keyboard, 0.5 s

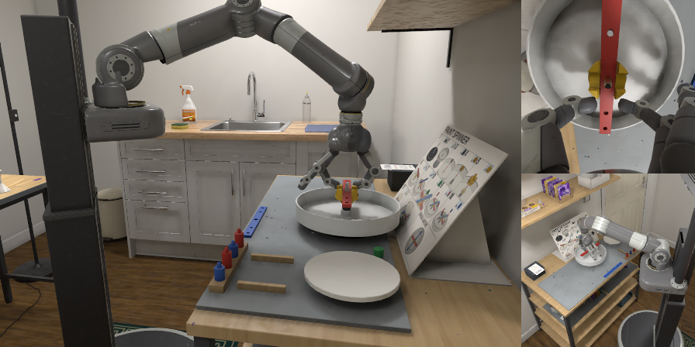R 228 310 1022, -3 100 -1, -98 -2 21, 33, tips 0 -30 157, 30 117 163, 0 26 161, -30 117 164. Base. Camera 416, 0 25 97, 100 2 0

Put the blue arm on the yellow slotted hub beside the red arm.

> a1 r10 x7 thumb 0 3 0 index 0 3 -2 middle 0 -3 -1 ring 0 2 -2
